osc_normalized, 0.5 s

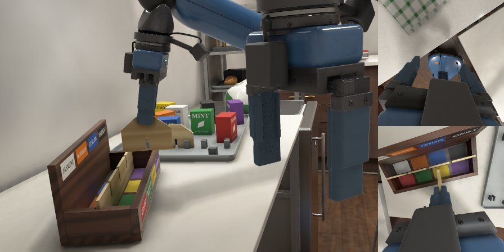R 581 -245 150, 18 -10 -98, -49 -87 0, 4. L 562 156 165, 0 0 -100, 0 -100 0, 94. Base. Camera 787 418 287, -39 -89 -23, -91 42 -8

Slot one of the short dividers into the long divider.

[0.503, 0.367, -0.026, -0.004, 0.002, 0.078, 0.99, 0.000, 0.000, 0.000, 0.000, 0.000, 0.000, -1.00, 0.000, 0.000, 0.000]
